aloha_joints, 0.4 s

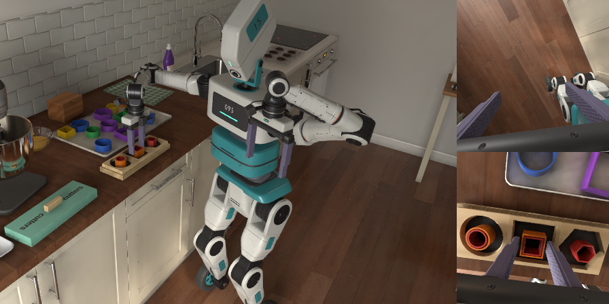R joints 75 73 -70 124 90 -97 120, 361 -318 52, 0 0 -100, -94 -34 0, 54. L joints 165 65 -127 105 -54 115 -142, 320 361 311, 0 0 -100, 0 -100 0, 128. Torso joints 380. Base. Camera 1234 1130 1017, -61 -62 -50, -74 66 8
[2.876, 1.128, -2.212, 1.833, -0.937, 2.000, -2.470, 1.00, 1.307, 1.282, -1.217, 2.167, 1.566, -1.698, 2.094, 0.42, 0.380, 0.000, 0.000, 0.000]

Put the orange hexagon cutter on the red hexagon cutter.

[2.876, 1.129, -2.212, 1.833, -0.937, 2.000, -2.470, 1.00, 1.329, 1.282, -1.198, 2.165, 1.593, -1.728, 2.094, 0.42, 0.380, 0.000, 0.000, 0.000]
